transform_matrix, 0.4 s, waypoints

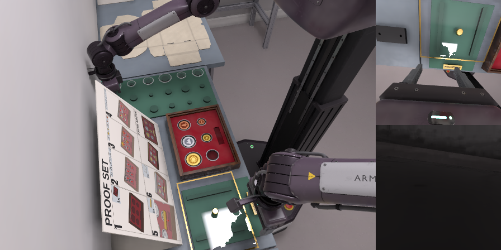R 567 -291 29, 0 0 -100, 7 -100 0, 31. L 314 308 99, 0 0 -100, -15 -99 0, 81. Base. Camera 562 462 822, -21 -55 -81, -93 37 -1
right matrix: 0.998 0.067 -0.003 0.567 0.067 -0.998 0.003 -0.291 -0.002 -0.003 -1.000 0.029; gripper: 0.031
left matrix: 0.989 -0.148 0.000 0.314 -0.148 -0.989 -0.005 0.308 0.001 0.005 -1.000 0.099; gripper: 0.081
base: 0.000 0.000 0.000

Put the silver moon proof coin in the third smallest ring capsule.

right matrix: 0.998 0.067 -0.003 0.566 0.067 -0.998 0.003 -0.291 -0.003 -0.003 -1.000 0.033; gripper: 0.022
left matrix: 0.989 -0.148 0.002 0.314 -0.148 -0.989 -0.005 0.308 0.002 0.004 -1.000 0.099
